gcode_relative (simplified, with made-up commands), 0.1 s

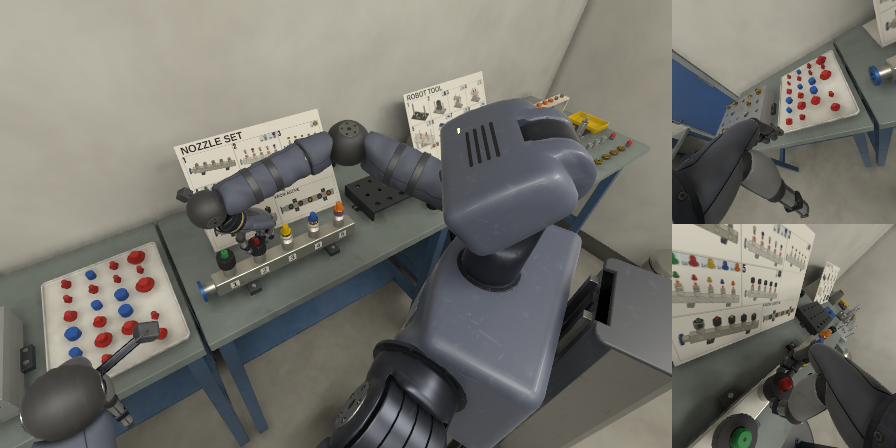R 539 -18 124, 0 0 -100, -1 -100 0, 33, tips 15 22 124, 24 70 126, 6 71 125, -10 43 56, -22 41 51. L 471 390 168, 0 0 -100, -100 0 0, 96, tips 15 12 123, 21 -106 124, 4 -106 125, -13 -107 122, -28 -104 102. Base. Camera 56 359 761, 39 -60 -70, -83 -56 1

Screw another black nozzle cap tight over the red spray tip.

T1 G91 G1 X0.0 Y0.0 Z0.0 A0.0 B0.0 C0.0 S19.9
T1 M100 (thumb) -0.8 -8.1 1.0
T1 M100 (index) 0.9 5.1 1.0
T1 M100 (middle) 0.0 4.0 1.0
